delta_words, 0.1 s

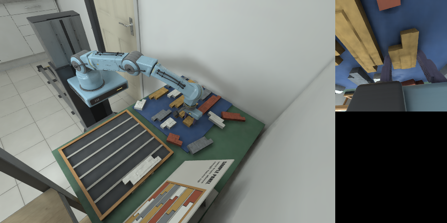R 157 668 567, 0 100 -1, 74 0 -67, 49. Camera 700, 5 74 67, 100 -7 0

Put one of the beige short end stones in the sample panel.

R left 1 up 17 near 1 cw 1 close 10
